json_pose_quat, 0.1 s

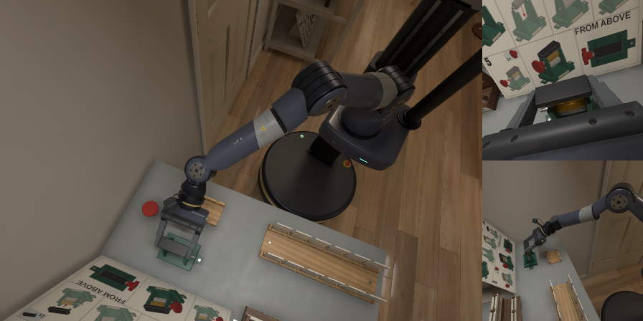R 789 -253 129, 83 20 -52, 24 -97 1, 79. Camera 782 -117 859, -38 -17 -91, -57 82 9
{"arm": {"position": [0.789, -0.253, 0.129], "rotation": [0.057, -0.864, -0.108, -0.488], "gripper": 0.079}}

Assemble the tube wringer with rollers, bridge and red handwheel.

{"arm": {"position": [0.790, -0.253, 0.127], "gripper": 0.069}}
